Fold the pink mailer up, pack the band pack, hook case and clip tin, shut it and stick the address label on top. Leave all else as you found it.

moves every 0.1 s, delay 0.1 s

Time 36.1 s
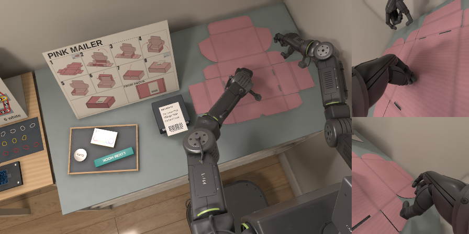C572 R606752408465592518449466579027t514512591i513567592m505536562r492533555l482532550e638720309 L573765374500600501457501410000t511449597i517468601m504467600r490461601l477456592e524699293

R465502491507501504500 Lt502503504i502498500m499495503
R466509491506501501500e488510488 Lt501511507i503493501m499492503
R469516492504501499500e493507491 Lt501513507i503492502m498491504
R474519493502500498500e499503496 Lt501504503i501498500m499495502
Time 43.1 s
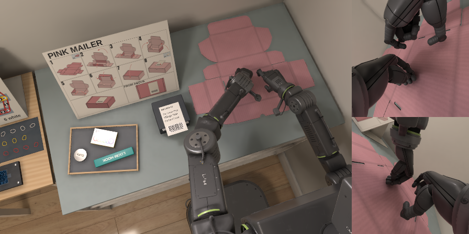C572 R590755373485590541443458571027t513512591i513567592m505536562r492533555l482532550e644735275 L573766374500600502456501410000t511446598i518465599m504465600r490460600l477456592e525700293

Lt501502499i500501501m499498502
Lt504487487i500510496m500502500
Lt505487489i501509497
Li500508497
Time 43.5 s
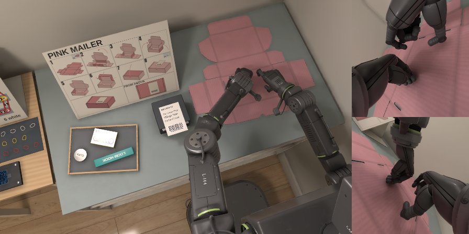C572 R590756374485590541443458571027t513512591i513567592m505536562r492533555l482532550e644735275 L573766374500600501456501410000t511445595i517468599m504467599r490462599l477456592e525699293

Lt505489492
R501501493498500499500 Li500508496
R503503483495500498500
R507506468490500498500e504502479 Lt505493495i500505498m499499501
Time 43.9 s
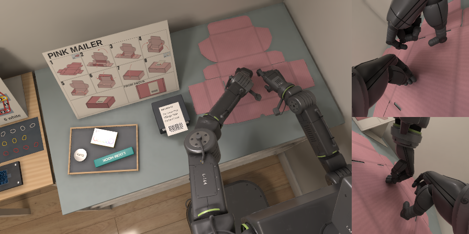C572 R590756373485591540443459571027t513512591i513567592m505536562r492533555l482532550e645735273 L574766374500600501457501410000t511445595i516469599m504467599r490462600l477456592e525699293

R511508455486500497500 Lt503500500i501500501m499497503
R513511446483499497500 Lt502508503i502495503m499495503
R514512443482499496500 Lt501516506i502490505m498492504
R512516452484499497500 Lt500518507i503487507m498491505
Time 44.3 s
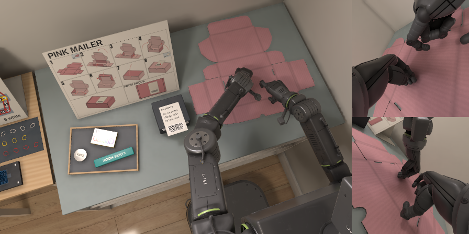C572 R595759357488596525441473576027t513512591i513567592m505536562r492533555l482532550e649735263 L573766374500600501457501410000t512447595i516470599m504467600r490462600l477456592e525699293

R508521467488500497500 Lt499517508m498491505
R503521485492500498500 Lt498517508i503489505
R500519497 Lt498516509i504489504
R499512504
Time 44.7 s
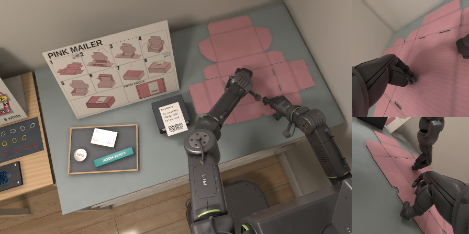C572 R598766345491599512440485579027t513512591i513567592m505536562r492533555l482532550e651734258 L573765374500600501457501410000t512449595i517469600m504468599r490461601l477456592e525699293

R498507507 Lt497516509i505489504
R498504508
R497504508t499500500 Lt497516508i505489504m498491504
R498501506505500501500
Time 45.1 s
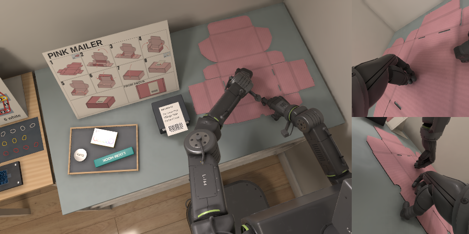C572 R597767347492599511440486579028t514511591i513567592m505536562r492533555l482532550e650734261 L573766374499600501456501410000t511449598i517467599m504466600r490460600l477456592e525699293

R499498504511500503500 Lt498514507i504492504m498493504
R499494503517500505500t498502500 Lt500501500i502499501m499497502
R499491502520500506500 Lt502489491i500506498m499501501
R499489502521500506500t497504499 Lt504485487i499508497m500502500
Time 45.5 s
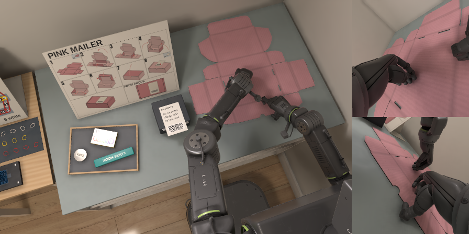C572 R597766348489597523441475577030t515509592i513567592m505536562r492533555l482532550e651734255 L573766374499600502456501410000t512447598i518466599m504465600r490460600l477456592e525700293

R499487502522500506500t496505498 Lt504488489i500508497
R499485503523500505500t496507498 Lt505490492i501509497m500501501
R498483504523500505500t495507497 Li500508497
R497482509517500504500t495508497
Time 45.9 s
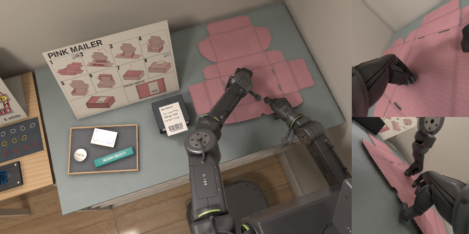C572 R597761349482587547444452567028t513511591i513567592m505536562r492533555l482532550e654732248 L573766374500600501457501410000t510445594i516468599m504467599r490461600l477456592e525699293

R497482512509500502500t500500499 Lt506489492i500508496
R495481518503500500500t502498501 Lt505490492i500507496
R494483523500501499500t502497501 Lt504497497i501503499m499498501
R492487528496500498500e484508528 Lt502504501i501498502m499496502
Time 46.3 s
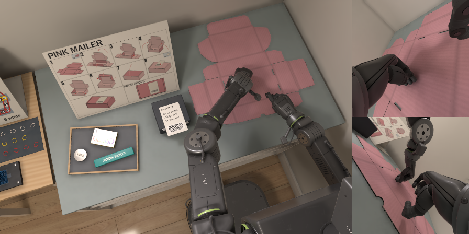C572 R595755353480581556445444562026t512513590i513567592m505536562r492533555l482532550e653733252 L573766374500600501457501410000t511445594i516469599m504467600r490462600l477456592e525699293

R491491532491500497500e482508537 Lt501511506i502493504m498493504
R491496534488500497500 Lt500518509i503489505m498491505
R491501534486500497500 Lt499517510i504490504
R492506531489500498500
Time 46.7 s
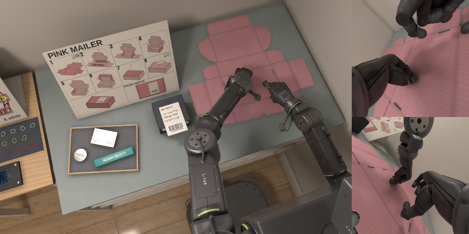C572 R593752364483586547443452567027t513512590i513567592m505536562r492533555l482532550e647735265 L573766374500600501457501410000t512448595i517469599m504468599r490462600l477456592e525699293

R493508526494500498500 Lt498516509i504490504m497491505
R495509520 Lt497516508i505490504
R496507514 Lt499507504i503495503m498494504
R497505509 Lt501495496i501502500m499498502
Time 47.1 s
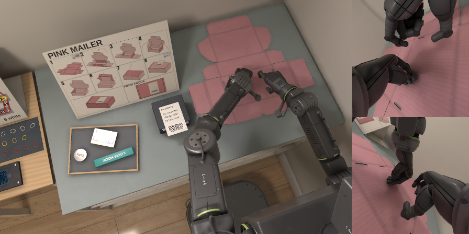C572 R590755372485590541442459570027t513512590i513567592m505536562r492533555l482532550e644735274 L573766374499600501456501410000t511447598i518466599m504466599r490461600l477456592e525699293

Lt504486487i500508497m500501500
Lt504487488i500506498
Lt504490492i500506498m500500501
Lt505493495i500508497
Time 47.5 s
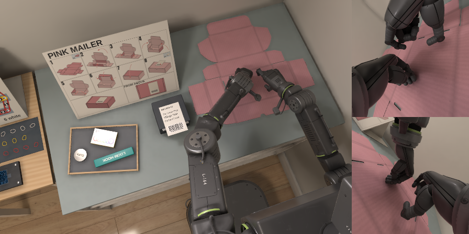C572 R590756374485590541442459570027t513512590i513567592m505536562r492533555l482532550e643735275 L573766374499600501456501410000t510442592i516469598m504467599r490462599l477456592e525699293

R500500499 Lm500500501
R502502492498500500500
R504503483495500499500
R508506468490500498500 Lt504496497i500504498m499499501
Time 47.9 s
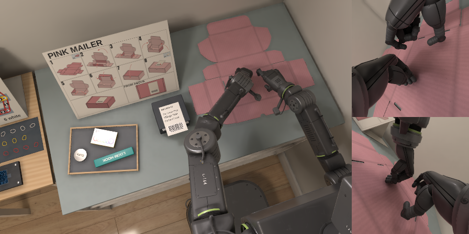C572 R590756373485591540442459571027t513512590i513567592m505536562r492533555l482532550e644735273 L573766374500600501457501410000t511443593i516470599m504467599r490462600l477456592e525699293

R511508455486500497500 Lt502503502i501500501m499497502
R514511446483499496500 Lt502510506i502495504m498495504
R515513443482499496500 Lt501518508i502490506m498492505
R512517453484499496500e511497473 Lt500520508i503487507
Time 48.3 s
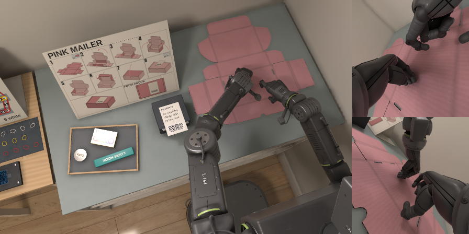C572 R595759357488596525441473576027t513512590i513567592m505536562r492533555l482532550e649735263 L573766374500600501457501410000t511445594i516470599m504467599r490462600l477456592e525699293

R508521468488499497500e505498481 Lt500520508i503487507
R503521485492500498500 Lt499520508i503487506m498491505
R501518497 Lm497490505
R499513504498500500500 Lt498519508i504487505
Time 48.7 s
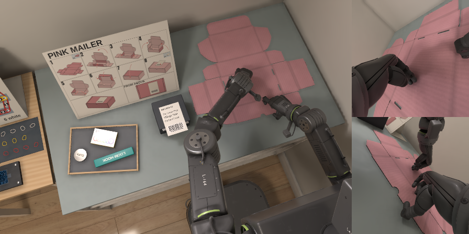C572 R598766346491599512440485578027t513512590i513567592m505536562r492533555l482532550e650734258 L573765374500600501457501410000t512447593i517469601m505469599r490460601l477456592e525699293

R498508508 Lt498519509
R498504508 Lt497518510i505487505
R498504508 Lt497519510i505487505
R499504507 Lt497519509i505487505
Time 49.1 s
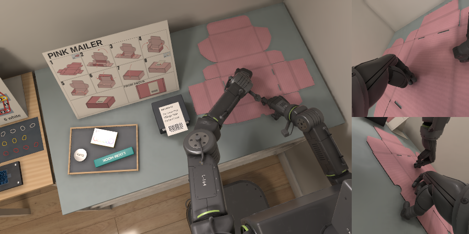C572 R597768347491599511440486578027t513512590i513567592m505536562r492533555l482532550e649734261 L573765374500600501457501410000t512448593i517469601m505469598r490460601l477456592e525699293

R499504506 Li505486505
Rt500501500 Lt497520508m496489505
hold
Rt499502500
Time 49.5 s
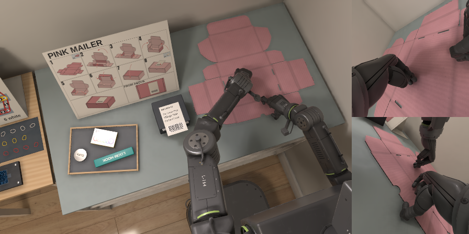C572 R597767348492599511440486578029t515510591i513567592m505536562r492533555l482532550e649735261 L573765374500600501457501410000t512448592i517469601m505470597r490459601l477456592e524699293

Lt496520509m495488506
R498505504500495500500t498503500 Lt496519510i506486505m495487507
R497505504500488500500 Lt495519511
R496504504502483501500t498503500 Li507487504
R497504504504482501500 Li506487504
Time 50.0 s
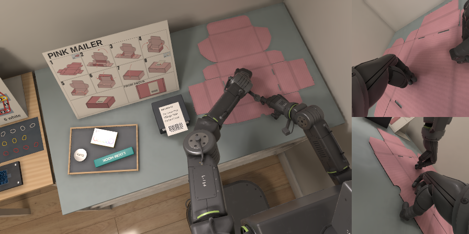C572 R596767348491599510432486572029t515510591i513567592m505536562r492533555l482532550e653733264 L573765374500600501457501410000t511447593i517468601m505469598r490459602l477456592e524699293

R497504504506486502500t497505499 Li506487504m495488506
R498504505507492502500t496505499 Lt496520509
R498504505506497502500t495506499 Li506487505m494488506
R498504506504499502500
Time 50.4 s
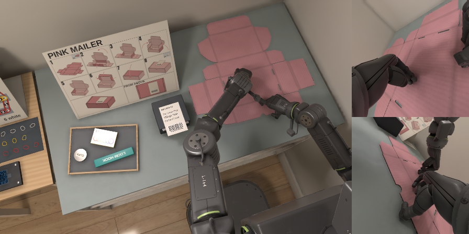C572 R596767347488598516424481562029t516510591i513567592m505536562r492533555l482532550e658732266 L572765374500600501457501410000t511447593i517468601m505468598r490459602l477456592e524699293

Rt494507499 Li505487505
Lt496521508
Rt493508498 Lt496520509m494488505
Rt492508498 Li506487504m494487505
R498504506504499502500 Lt495520510
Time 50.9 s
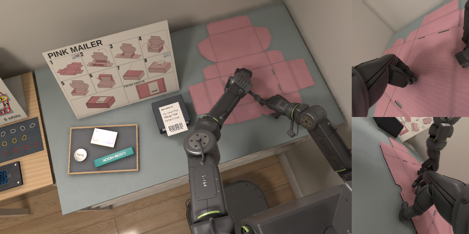C572 R596767347488598517424480562029t516510591i513567592m505536562r492533555l482532550e658732265 L573765374500600501457501410000t512447593i517468601m505468597r490459602l477456592e525699293

R498502506509499503500t492508498
R498500505513499504500t491509498 Lm495492504
R498498504514500504500 Lt496516508i506488505
R498497504515500505500
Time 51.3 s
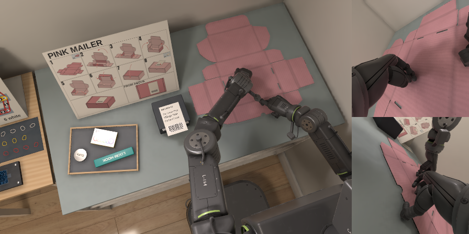C572 R596766348485595527424471559028t513511591i513567592m505536562r492533555l482532550e659731261 L573765374499600502457501410000t511452596i518467600m503461600r490460601l477456592e525699293

R498496504515500505500
R498496504512499504500 Li506489505
Rt496508497
Rt497508497
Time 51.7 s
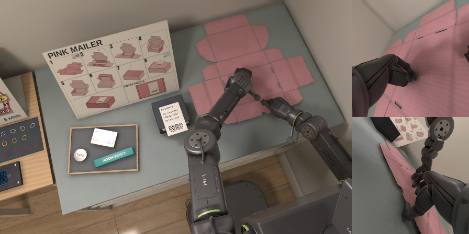C572 R596765348480590540426460554027t511512591i513567592m505536562r492533555l482532550e662730257 L573765374499600502457501410000t511453598i518466599m503461600r490460601l477456592e525699293

hold
Lt497505502i504494503m497498502
Rt498506498 Lt500492495i502501501m498502501
R498498505504499501500 Lt503482486i501506497m500504499
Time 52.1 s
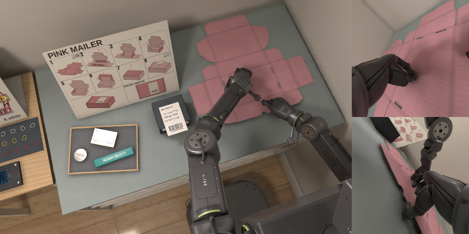C572 R596765348480589540426459554025t511514590i513567592m505536562r492533555l482532550e662730257 L573766374499600502457501410000t511452597i518466599m503461600r490460600l477456592e525699293

R500495506508497502500t498505499 Lt503483488i500506498m500505499
R500491506512496503500t498505499 Lt503486491i500507498
R500491505511497503500t498504499 Lt505489493i501508497m500504500
Rt497504499
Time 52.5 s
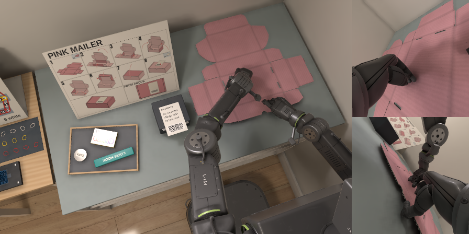C572 R597762349476584549426452547026t514513590i513567592m505536562r492533555l482532550e667728258 L573765374499600501457501410000t510446594i516469600m503462600r490461600l477456592e525699293

Li500508496m501505499
Rt495504499
Lt504493497i501505497m500503500
R499501501500500500500 L499501501500500500500t503499502i501501499m500500502
Rt494504499 Lt501506507i503497501m500498503
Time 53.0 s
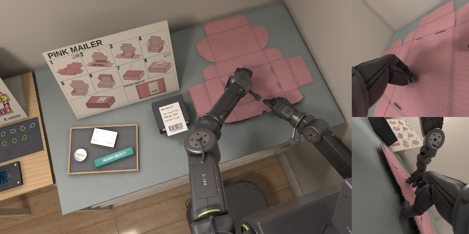C572 R597762349475583550426450546026t514513590i513567592m505536562r492533555l482532550e667727258 L573765374500600501457501410000t510447595i516469600m503463600r490461601l477456592e525699293

Rt495503499 Lt500514509i504493502m499496503
Lt500516508i504493502m499495503
Rt500502499 Lt499515506i503494501m499495503
Lt500507504i501498501m499497503
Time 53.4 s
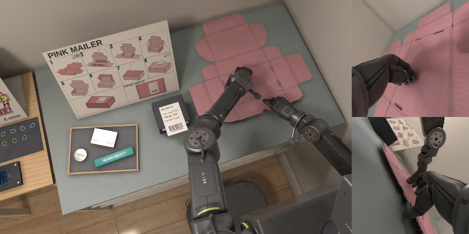C572 R597762349475583550426450546025t509514590i513567592m505536562r492533555l482532550e668727258 L573765375499600501457501410000t511449599i519464600m503463601r490460601l477456592e524699294

Rt502501499 Lt501494496i499504499m500501501
R499498500 L499504498t504483486i498512495m501504499
R499498501500499501500t502500500 L499507498t500506502i499499502m500497502
R498496502t501500500 L499509497t504486488i498510495m501504498
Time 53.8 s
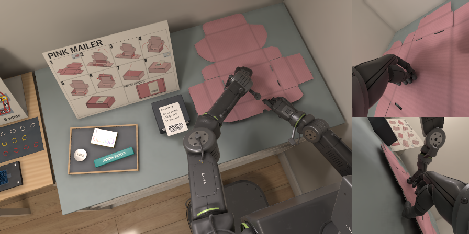C572 R597762349475583550426450546026t512513590i513567592m505536562r492533555l482532550e668727258 L573765375500600501457501410000t512445596i518466600m504464601r490459602l477456592e525699294

R498494503502499502500t501501499 Li499511494
R497491504503500501500 Lt505486488
R497489506504500501500t500502498 Lt506488490
R496488507503500501500 Li499511495m500502500
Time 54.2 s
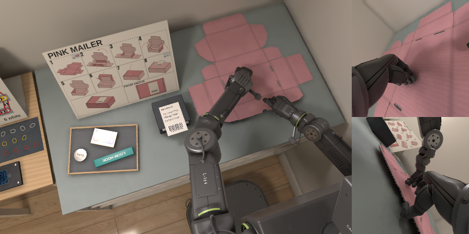C572 R596760350473581552427448544028t515511591i513567592m505536562r492533555l482532550e669726260 L573765375500600502457501410000t511444595i517467600m504466600r490460601l477456592e525699294

R495488509 Lt505490493i500509495m500501500
R494491508501501500500t498503498 L498507497499501500500t503497499i501506497m499498501
R492494505501503500500 L498508497499502500500t500504504i502502498m499495502
R490498499501505500500t498503499 L497508496499505500500t501511508i503496502m498493504
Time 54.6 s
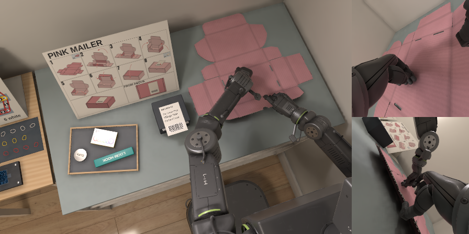C572 R595757352473580553427447544028t515511590i513567592m505536562r492533555l482532550e666728260 L573765375500600501456501410000t510445595i516467600m504467600r490460601l477456592e525699294

R487499493501507500500 L495507494500507500500t501517509i503493503m498492504
R485500490500509500500t498503499 L494507493500509500500t499517507i502491504m498492504
R483499488500511500500e453512468 L492507492500511500500t500511504i501494503m499494503
R482499487500512500500e451509467 L491508492499512500500t502495496i500503500m499499501
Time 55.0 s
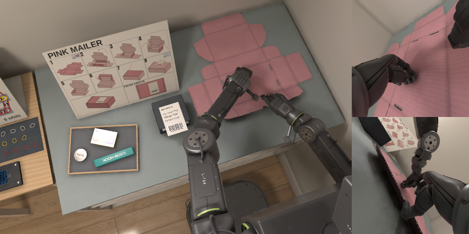C572 R592757350478580556431446549027t513513590i513567592m505536562r492533555l482532550e654732251 L572765374500600502449502414000t511449599i518465601m503464601r490459602l477456592e523699293

R483500487500512500500t499500500 L490508492499511500500t504484487i499511495m500503499
R485500489500510500500t500498501 L491508492499510500500t505483486i498511495m501504498
R488500491500508500500 L492508493499508500500t505486489m501504498
R491500494500506499500t501498501e475499487 L493508494499506500500t505489492i499511494
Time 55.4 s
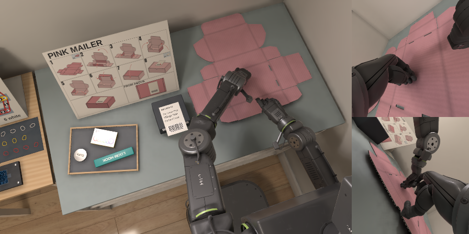C572 R587756346485580558439446558026t512513590i513567592m505536562r492533555l482532550e639734241 L571765373500600502438502422000t511443594i517466601m504465601r490458602l477456592e521699293

R494500497 Li499513493
Lt503492495i500512493m499500500
Lt502498500i501508495m499498501
Lt501505504i501503498m498496502
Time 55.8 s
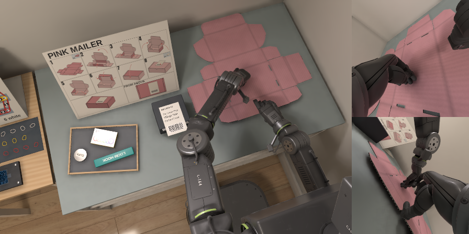C572 R585757345488580559441447560027t513512591i513567592m505536562r492533555l482532550e635733239 L570765372501600502435502424000t510443594i517466602m504466600r490458602l477456592e520700293

Lt501513507i503496502m498494503
R501500500498500501500 L497509497t501519509i503493504m498492504
R505502501495499501500 L498511498t499518507i502492504
R512504503491498502500e524501515 L499513498t499516506
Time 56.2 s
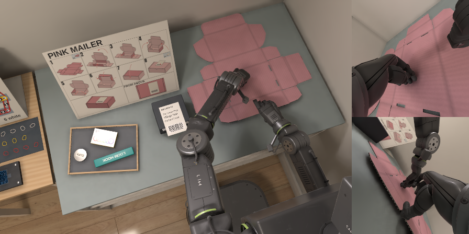C572 R585757345487580558441447561027t513512591i513567592m505536562r492533555l482532550e636733240 L570765372501600502435502424000t511448597i518467601m503464601r490458602l477456592e520700293

R519506505486496502500e539501526 Lt499515506i503492503
R523508508482495503500e550498534 Lt498515507m498494503
R525509509479495503500e551495538 Li504491503
R524511509479496501500e544493538 Lt498514508
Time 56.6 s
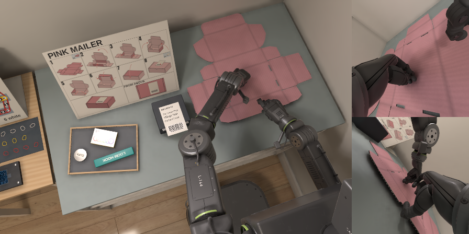C572 R591759346483588543439456566027t513512591i513567592m505536562r492533555l482532550e651733250 L570765372500600502435502424000t511449597i517467600m504465600r490460601l477456592e521699293

R520514510479496499500e531494537
R514516510482497497500 Lt499510505i503494504m498494504
R507516510486498496500 Lt501497497i501501500m499499502
R501513509491500496500 Lt504486488i500508497m500502500
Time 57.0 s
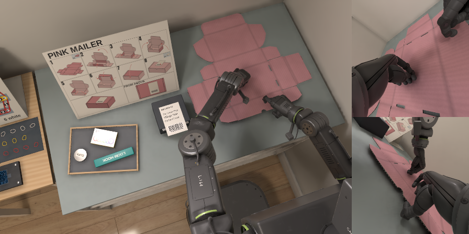C572 R598764349483596521436473572027t513512591i513567592m505536562r492533555l482532550e658732261 L570765372500600503435502424000t511448599i518466600m503464600r490460601l477456592e521700293

R497508510 Lt504484486i500508497m500502500
R496502510500500499500 Lt504488489i500507497
R496498510503500502500 Lt505490492i500508496
R497494509506500505500 Lt506490493m500501501
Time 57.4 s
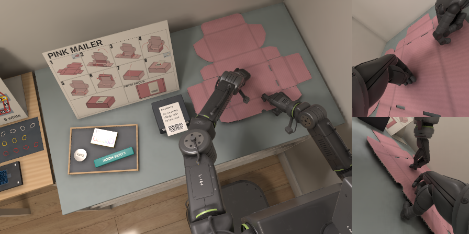C572 R597767352485598516435478573027t513512591i513567592m505536562r492533555l482532550e657732265 L570766373500600502435502424000t510444594i516469599m504467599r490462600l477456592e522699293

R497489507510500509500
R498484506514500511500
R498480505515500512500t500501499 Lt505492494i500506498m500500501
R498478506515500512500 Lt504499499i501501501m499498502
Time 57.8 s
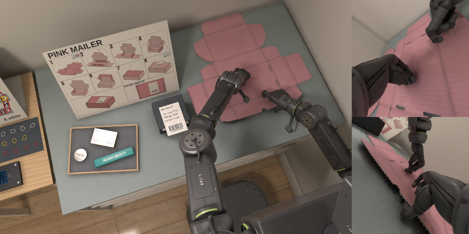C572 R596763355475593528438463569028t514511591i513567592m505536562r492533555l482532550e659731263 L570766373500600502435502424000t510444594i516469599m504467599r490462600l477456592e522699293

R497478508513500512500 Lt502506502i501497503m499496503
R497481510512501507500t498502499 Lt501514506i502492505m498493504
R495485511511502500500t499502499 Lt501519508i503488506m498491505
R494489511510503493500 Lt500519508i503487506
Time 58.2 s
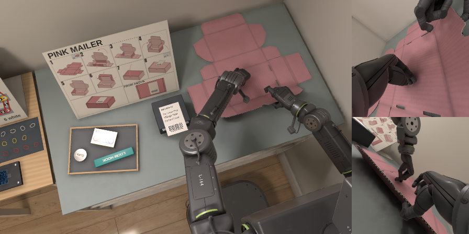C572 R595756358465584542444446563028t514511591i513567592m505536562r492533555l482532550e662730263 L570765373500600502435501424000t511446593i516470600m504468599r490461601l477456592e522699293

R493491511510503489500 Lm497490505
R493492515506503489500t498503498 Lt499518508i504487506
R491494522499503491500 Lt498518509
R490497529492503494500
